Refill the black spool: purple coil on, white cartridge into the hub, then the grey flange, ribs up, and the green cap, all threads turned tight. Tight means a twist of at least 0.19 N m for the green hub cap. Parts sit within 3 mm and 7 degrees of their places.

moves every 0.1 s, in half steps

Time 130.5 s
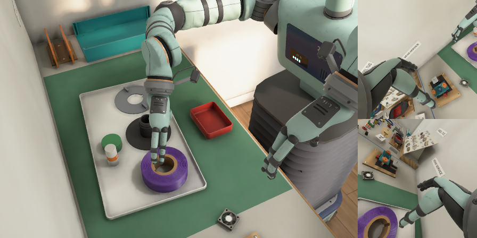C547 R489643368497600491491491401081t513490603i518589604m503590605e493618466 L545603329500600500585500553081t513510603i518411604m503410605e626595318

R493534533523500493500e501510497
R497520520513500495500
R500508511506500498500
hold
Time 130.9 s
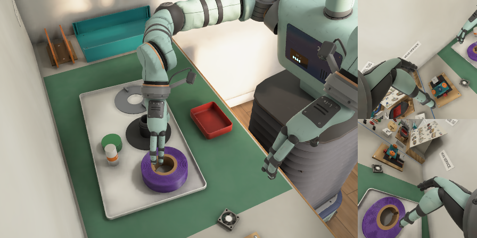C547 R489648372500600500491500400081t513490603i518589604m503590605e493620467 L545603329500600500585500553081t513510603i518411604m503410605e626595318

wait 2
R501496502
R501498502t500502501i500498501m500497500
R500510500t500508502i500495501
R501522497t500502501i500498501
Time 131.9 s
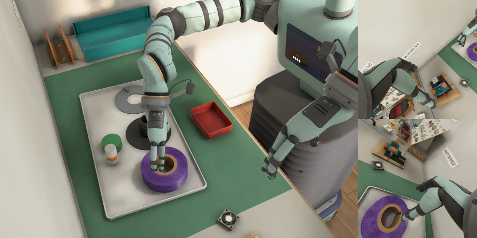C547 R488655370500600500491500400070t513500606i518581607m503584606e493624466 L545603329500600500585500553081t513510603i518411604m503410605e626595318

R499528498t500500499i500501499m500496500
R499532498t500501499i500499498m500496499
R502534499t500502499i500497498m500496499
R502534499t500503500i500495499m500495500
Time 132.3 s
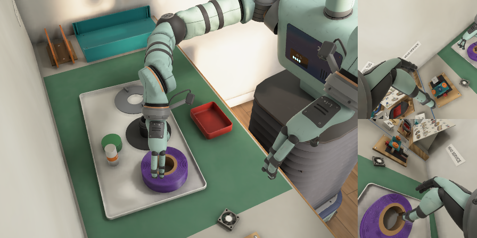C547 R488663369500600500491500400065t513500605i518577606m504579605e494628465 L545603329500600500585500553081t513510603i518411604m503410605e626595318

R499532498500498500500t500504500i500499499m500494500
R499528496t500505500i500496500m500494501
R500524494t500504500
R500520494t500505500i500497500m500498500
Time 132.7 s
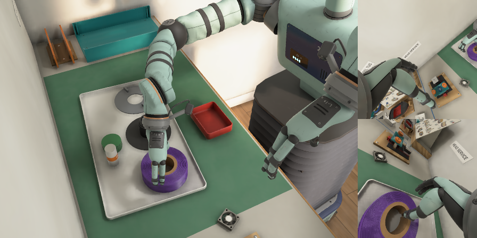C547 R488670368500600500492500400055t513505605i518573605m504573606e495632464 L545603329500600500585500553081t513510603i518411604m503410605e626595318

R499510498t500516499i500490500m500495499
Rt500504500i500497500m500498500
Rt500497500i500501500m500501500
Rm500502500
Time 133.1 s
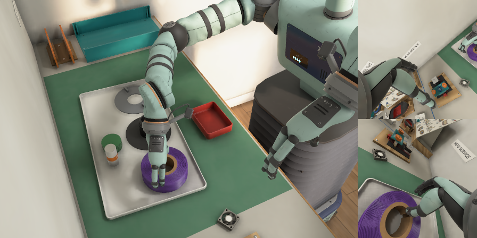C547 R488671367500600500492500400045t513512605i518569606m504571605e495633463 L545603329500600500585500553081t513510603i518411604m503410605e626595318

hold
hold
R501494504
R501492504
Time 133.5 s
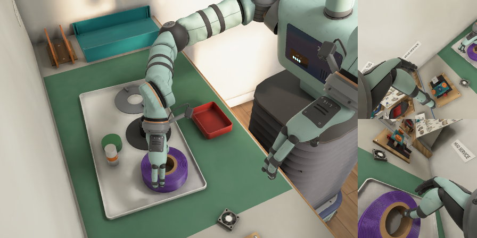C547 R488671367500600500492500400051t513508605i518571606m504572605e495633463 L545603328500600500585500553081t513510603i518411604m503410605e626595318

hold
hold
hold
Le501494502
Le509478507
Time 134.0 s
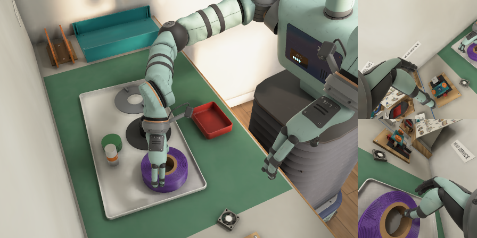C547 R488671367500600500492500400051t513508605i518571606m504572605e495633463 L545603328500600500585500553081t513510603i518411604m503410605e626594318

Le515468511
Le518468513
Le516468513
Le513472512
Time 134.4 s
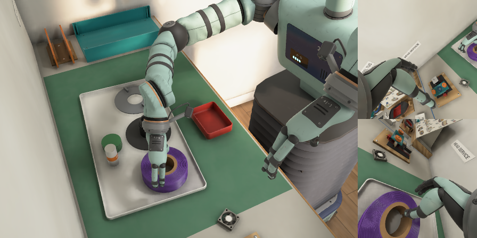C547 R488671367500600500492500400051t513508605i518571606m504572605e495633463 L545603329500600500585500553081t513510603i518411604m503410605e631587321

Le511472513
Le509476512
hold
hold
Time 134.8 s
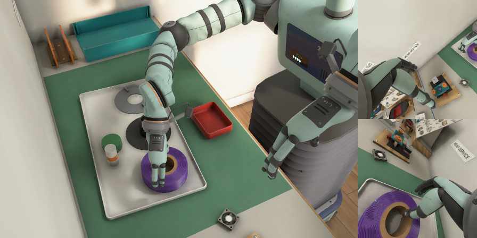C547 R488671367500600500492500400051t513508605i518571606m504572605e495633463 L545603329500600500585500553081t513510603i518411604m503410605e634582323

hold
R503508503
R503518503
R503524501
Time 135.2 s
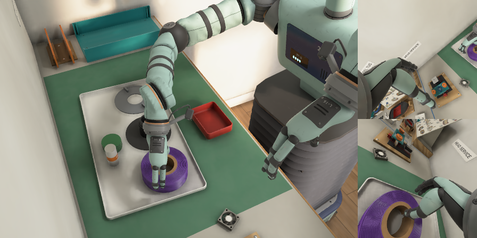C547 R488673367500600500492500400051t513508605i518571606m504572605e496634463 L545603328500600500585500553081t513510603i518411604m503410605e634582323

R501528502t500503500i500498500m500497500
R501524504498502501500t500509500i500492500m500492500
R501514504t500512500i500488500m500488500
R501506504t500511500i500488500m500488500
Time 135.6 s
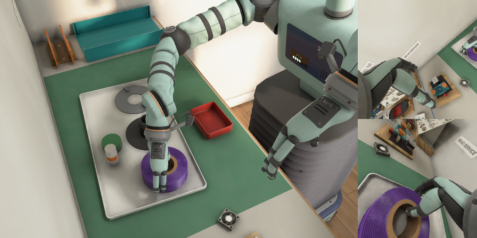C547 R488679367500600500491500400037t513515605i518564606m504564605e496637464 L545603328500600500585500553081t513510603i518411604m503410605e634582323

Rt500502500i500498500m500498500
Rt501507498i500495498m500501499
Rt502520494i500488496m500497498
Rt503529490i499481494m500492497
hold
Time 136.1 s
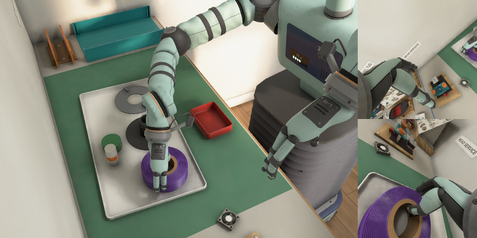C547 R488679367500600499491499400029t513519604i517561605m503561604e496638464 L545603329500600500585500553081t513510603i518411604m503410605e634582323

Rt503528490i499478494m500490498
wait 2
L500498504
L495508515500506500500
R501494502 L488522530500512500500
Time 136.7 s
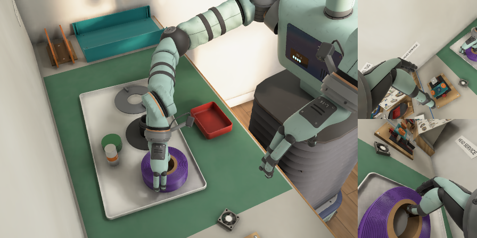C547 R488679367500600499491499400029t513519604i517560605m503560605e496638464 L544605330500600500586500550081t513510603i518411604m503410605e633583323

R498480505500506500500 L475538548500518500500
R492464512500516500500 L467552561500524500500
R482454522500534500500t502530489i500480493 L464562569500528500500
R473446531500552500500 L463566573500530500500
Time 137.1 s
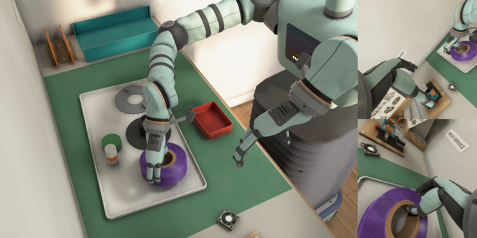C547 R485672370500600499472499404029t513518604i517560605m503560605e495634466 L536617343501600500594500533081t513510603i518411604m503410605e627585322

R469444537500560500500 L463572573500532500500
R470450539502562499500 L466576568501532502500
R470456541502564499500 L466578564501532502500
R472458545503564501500 L467580561501530502500
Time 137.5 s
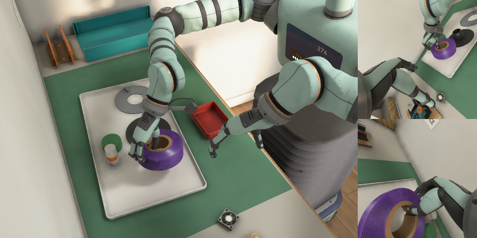C547 R478663378500600499431499428029t513518604i517560605m503560605e492626470 L528635358500600500599500510081t513510603i518411604m503410605e616590320

R474462550502562499500 L469582561500530500500e444534498
R474466557502562499500 L471582560500530500500
R474472567502562499500 L469584561501532502500
R472480574502562499500 L467582561501532502500
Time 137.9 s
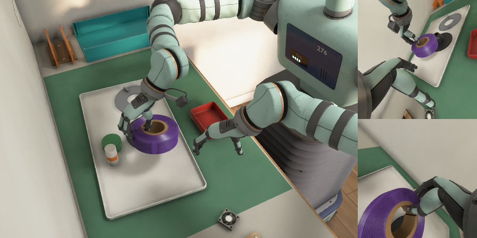C547 R472657392499600499406499467029t513518604i517560605m503560605e491618474 L521654371500600500599500486081t513510603i518411604m503410605e603599321

R474490580502562499500 L463574567500532500500
R475498582502562499500 L460564575500532500500
R481504580501562497500 L457550580501530502500
R485506574501562497500 L456536583501530502500
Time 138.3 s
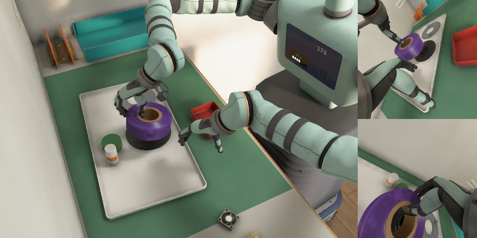C547 R467658409499600499401499513029t513518604i517560605m503560605e490612481 L512667387501600500593499463081t513510603i518411604m503410605e588610326

R489506568502560499500 L461522572501526502500
R493504560502554499500 L467514559501520502500
R498504546501540497500 L478508543499514503500
R501502532501528497500 L487502528498508501500
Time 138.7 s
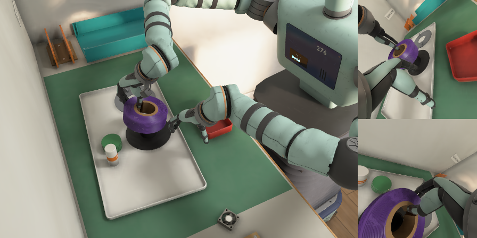C547 R465660420499600499412500547029t512518604i517560605m503560605e490606484 L506671399500600499587500451081t513510603i518411604m503410605e576615334

R502498516 L497498514500504500500
R501496504502504499500 L501498504
hold
hold
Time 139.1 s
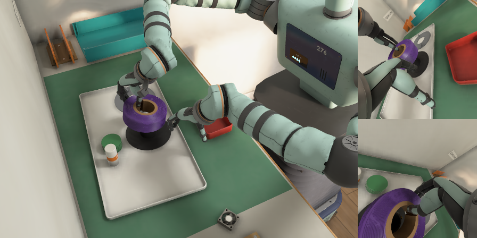C547 R464660421499600500413499550029t512518604i517560605m503560605e490605484 L505671400500600500586500450081t513510603i518411604m503410605e575615335

R504496500499500498500
hold
R503494501 L504494500
Ri500481494m501490496
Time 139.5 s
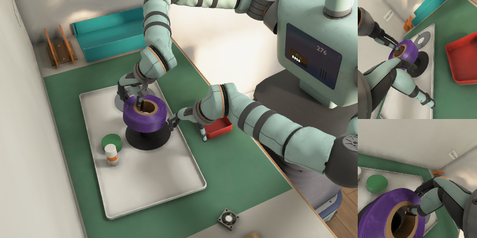C547 R465660421500600500413500550029t512518604i518560605m503560605e490605484 L505670400500600500586500450081t513510603i518411604m503410605e575615335

L504494500
hold
hold
hold
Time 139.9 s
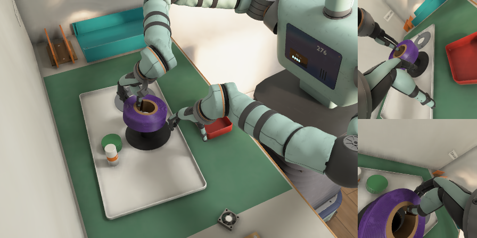C547 R465660421500600500413500550029t512518604i519560605m504560605e490605484 L505670400500600500586500450081t513510603i518411604m503410605e575615335

R502500499505508485500 L500500500500502500500
R502504499511516472500 L496504500
R502510499510516475500e506494464 L493506498500504500500
R502514499505510485500e504498471 L496504500
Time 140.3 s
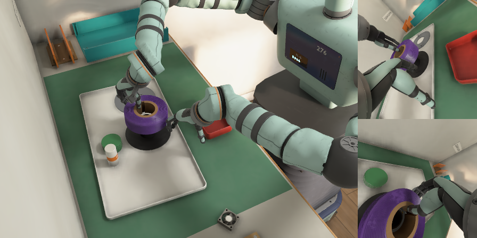C547 R465663421516599506420510559029t512518604i519560605m504560605e491604478 L504672400501600500585499448081t513510603i518411604m503410605e574616335

R503518501502504493500 L496502501501504502500
R501522504t504530489 L494502500501504502500
R503524501 L494504500500504500500
R502520499 L494504500500504500500
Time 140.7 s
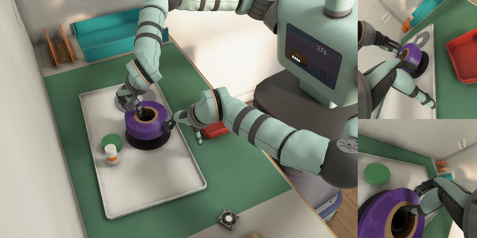C547 R465669421518598506420511559029t513518604i519560605m504560605e491607477 L502673400500600500584500445081t513510603i518411604m503410605e574617336

R503510501 L493502503
R504500500t503523493i498486496m500493497 L492498507
Rt501508498i499495499m500497499 L496496506
R507494497500500500500t500499500i501500500m500501500 L500496504
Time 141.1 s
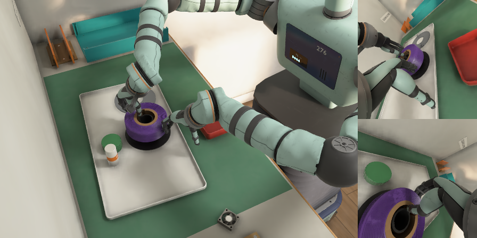C547 R465670421517598506420510559031t513518604i518561605m504561605e491608477 L500674401500600500583500445081t513510603i518411604m503414606e572618337

R509494496t500498500i501500500 Lm500495499
R511494496t500498500i500499500 L501496502
R513496495t500497500i500499500m500500499 Lm500493498
R512496493t500494500i500502500m500502500 Lm500491498
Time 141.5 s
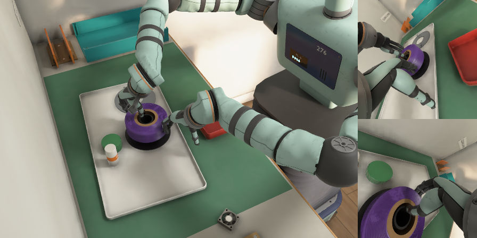C547 R466670421517598506420510560039t513516604i519567606m504567605e491608476 L500674401500600500584500445081t513510603i518411604m503416606e572618337

R512494493t500491500i499505499m500506499 Lm500490498
R513494495t500494500i498504499m499505499 Lm500489497
R513496495 Lm500489497
R511498496 L501498504m500490497
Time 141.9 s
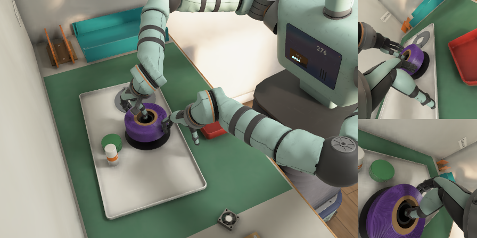C547 R468670420517598506420510559055t513509604i518577605m504577605e491607475 L500674401500600500584500445081t513511603i518411604m503413606e572618337

R507504497t500501500i499495500 L501504504m500490497
R506510498i499493500m499495500 L501508502m500489497
R506514498i499491501m499493500 L501510502
R506516498i500490501m500492500 L501512504
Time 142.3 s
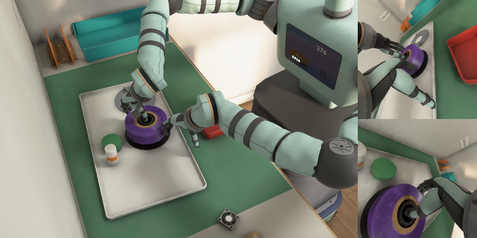C547 R468673419517598506420510559054t513510604i517577605m503577605e491609475 L500677401500600500584500445081t513511603i518411604m503412606e572620338

R506514500i500489501m500491500 L501512504m501489497
R506512500i500488500 L501510504
R507508497i500488500m500491500 L501506504m500488496
R506504498t500494500i500494501m501497500 L501502502m500488496
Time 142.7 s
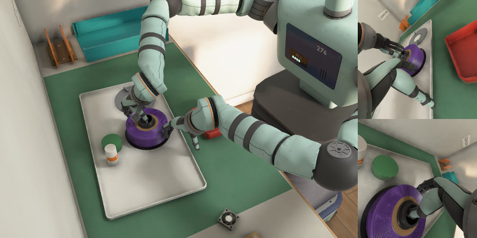C547 R467676420517598506420510560052t513510604i517575605m503574605e491611475 L501680401500600500584500445081t513511603i518411604m504412606e572622338

R503504501t500492500i500497501m501500500 L504500499
R499502503i500498501m501501500 L507500497m500488496
R496502506m500501500 L512498493
R496500506i501499500m500502500 L516494492
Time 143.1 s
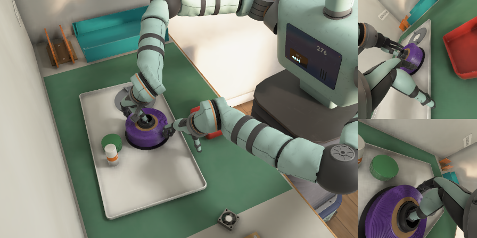C547 R466677420518598506420510559060t513502604i517573606m504576605e491612475 L502680399500600500583500445081t513511603i518411604m504401602e574622336

Ri501502500 L513494495m500501500
Ri500503499m500501500 Lm500508503
Lm500509503
L503498501
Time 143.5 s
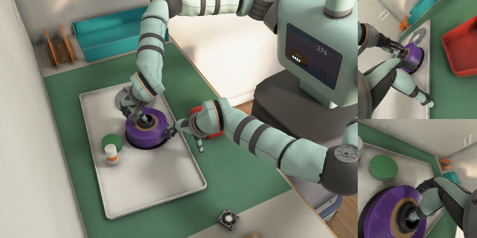C547 R466677420518598506420511559062t513502604i518576605m504577605e491612475 L503680399500600500583500445081t513511603i518411604m504408605e575622335

Lm500503501
hold
hold
R504496500
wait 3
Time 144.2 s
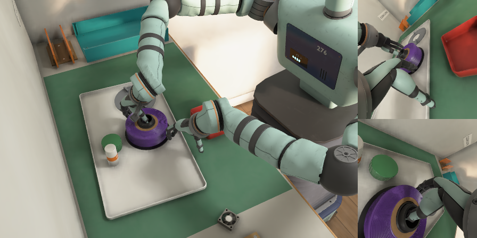C547 R466677420518598506420511559062t513502604i517576605m504577605e491612475 L503680399500600500583500445081t513510603i518411604m504410605e575622335

R502482499 L511488494t500498501i500502501m500503500
R502466499 L521476488
R503446501 L522470490
R502436499t500501500m500499500 L519466493500498500500
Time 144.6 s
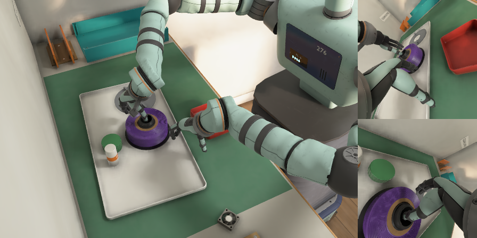C547 R466670420517598506420510559062t513502604i517576605m504577605e491607476 L506676397500600500583500445081t513509604i518413605m504413605e577620333

R498454490499490503500 L524450489t500499500i500501500
R494476479497478503500t500502500i500498500m500498500e500512494 L530438484500496500500e525452482
R489486464497464503500t500506500i500496500e498530490 L537436480500496500500t500495501i500503501m500502500e533450479
R482486453496454506500t500503500i500498500m500498500 L545440479499496498500t500499500i500501500
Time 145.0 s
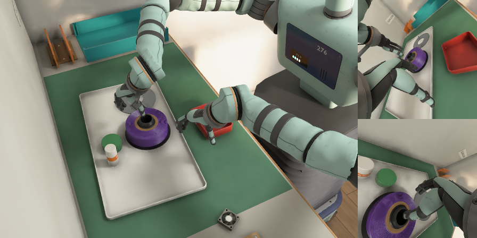C547 R464664415515599507412510546058t513504604i517574605m504575605e491607475 L512665394499600500585501447081t513507604i518414605m504413605e583610329

R482488447495450508500t500505500i500497500m500498500 L547454476499496498500t500497501i500503501
R482490445493446509500t500512500i500492500m500495500 L543470478500496500500t500501500i500499500
R480494446493444509500t500501500i500499500m500499500 L532484484
R480496446492446507500t500508500i500494500m500496500 L522494490
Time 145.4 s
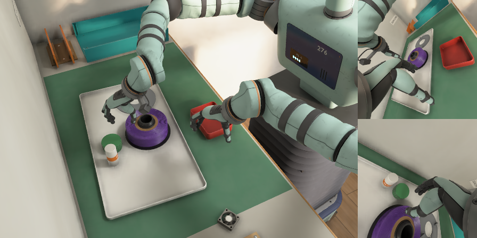C547 R459662403506600507400506507045t513513605i517569605m504572605e491614473 L521658389499600500586501449079t513506605i518415605m504415605e592605324

R478500446491446505500t500497500i501500500 L511498496
R478504446489446504500t500499500i500499500 L504496500
R482506453491454504500m500498500
R486504463493462505500m500498500
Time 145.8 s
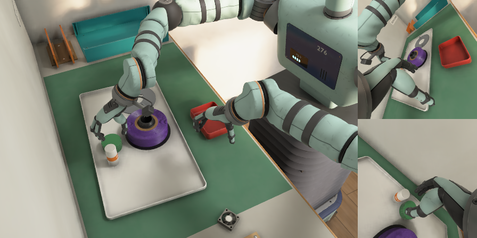C547 R454663392502600503405503470045t513511605i518568605m504569605e491620472 L522658388500600500586500449080t513507604i518414605m504415605e593605323

R492504473493472503500
R496500482494482502500 L503498501
R497500493496490501500
hold
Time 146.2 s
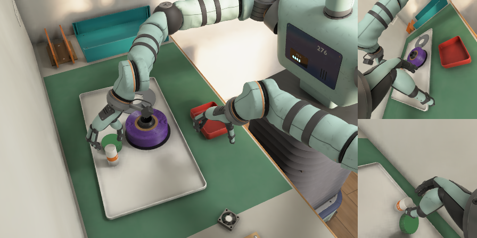C547 R452664387500600500411500455044t513511605i517568605m504568606e491622471 L522658388500600500586500449080t513507604i518414605m504415605e593605323

hold
hold
R503510501
R503524501
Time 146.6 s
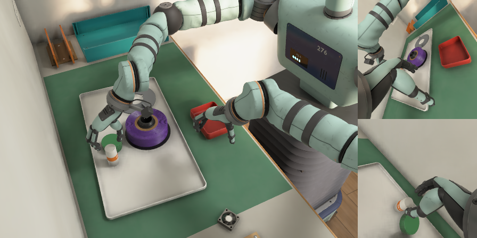C547 R452666387500600500411500455044t513511605i517568605m504568606e492623471 L522658388500600500586500449080t513507604i518414605m504415605e593605323

R503526501
R503520503
R503510503
hold
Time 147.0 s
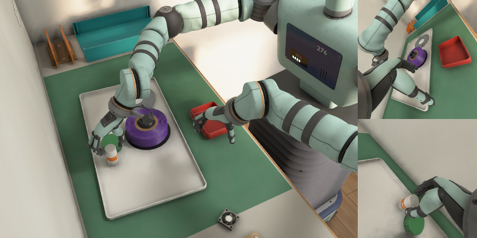C547 R452671387500600500411500455044t513511605i517568605m504568606e492625471 L522658388500600500586500449080t513507604i518414605m504415605e593605323

hold
Rt500502500i500497500m500497500
Rt500508500i500492500m500491500
Rt500512500i500488500m500488500
Rt500511500i500489500m500492500
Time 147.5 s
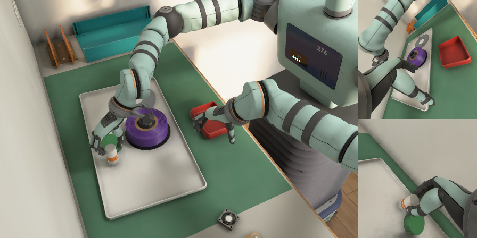C547 R452671387500600500411500455030t513518605i517561605m504560606e492625471 L522658388500600500586500449080t513507604i518414605m504415605e593605323

Rt500504500i500495500m500494500
Rt500502499i500498499m500498499
Rt501509497i500495498m500497498
Rt501516496i500491498m500496498
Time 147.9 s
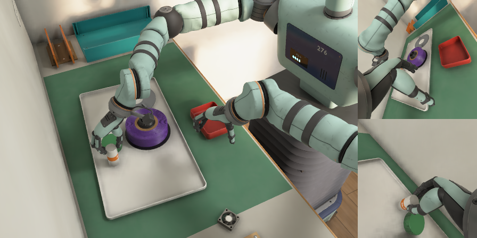C547 R452671387500600500411500455025t513519605i518557605m504557605e492625471 L522658388500600500586500449080t513507604i518414605m504415605e593605323

R503494501t501517495i500491497m500495498
R503480501i499490497m500494498
R503460501500498500500i499489497m500493498
R504438505500494500500
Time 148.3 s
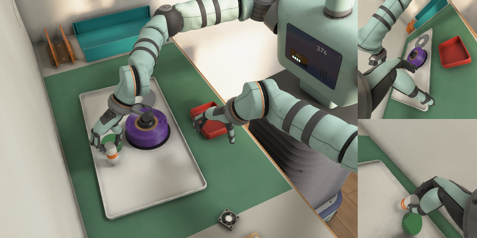C547 R452667387500600500411500455023t513521604i517557605m503557605e492624471 L522658388500600500586500449080t513507604i518414605m504415605e593605323

R508422510500492500500
R520418525500488500500
R533426543500486500500
R546452560502488499500e491472567
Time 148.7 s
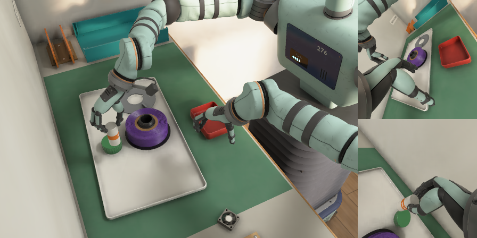C547 R456651392500600499415499447023t513521604i517557605m503556605e490616479 L522658388500600500586500449080t513507604i518414605m504415605e593605323

R555480571502488499500
R556498575502490499500
R555506573501490497500
R548510561499492498500
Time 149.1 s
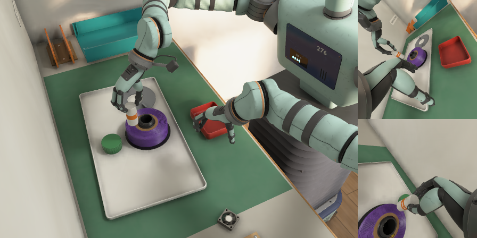C547 R468649408499600500420499441023t513521604i517557605m503556605e489613496 L522658388500600500586500449080t513507604i518414605m504415605e593605323

R540512549501494497500
R528510534501496497500
R518506521
R511502511502498499500
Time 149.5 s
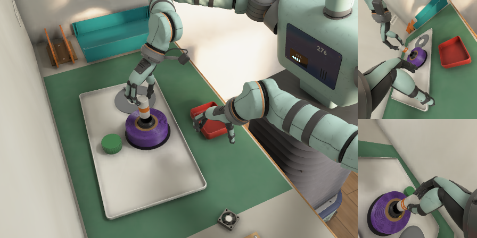C547 R474652415500600499421500438023t513521604i517557605m503556605e491613505 L522658388500600500586500449080t513507604i518414605m504415605e593605323

hold
hold
hold
R503512501498500501500
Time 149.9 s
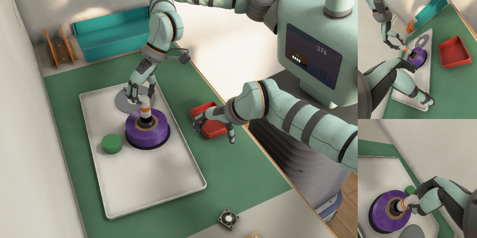C547 R474652416500600500422500437023t513521604i517557605m503556605e491613505 L522658388500600500586500449080t513507604i518414605m504415605e593605323

R501526502497500503500
R500532500
R502534499
R503542501
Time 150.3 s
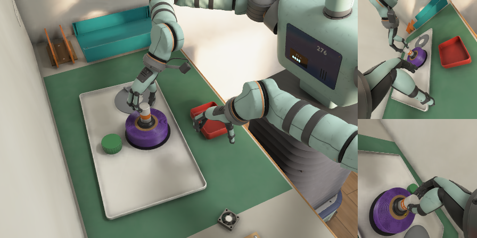C547 R474660416499600499422498437023t513521604i517557605m503556605e491617506 L522658388500600500586500449080t513507604i518414605m504415605e593605323

R503548501
R503544501
R502530499
R502514499
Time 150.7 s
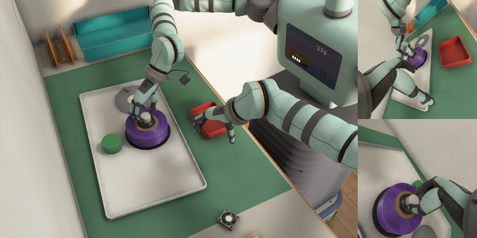C547 R474669416499600499422498437023t513521604i517557605m503556605e491623506 L522658388500600500586500449080t513507604i518414605m504415605e593605323

hold
Rt500516496m501494498
hold
R503496501t500512497i500492498m501495498
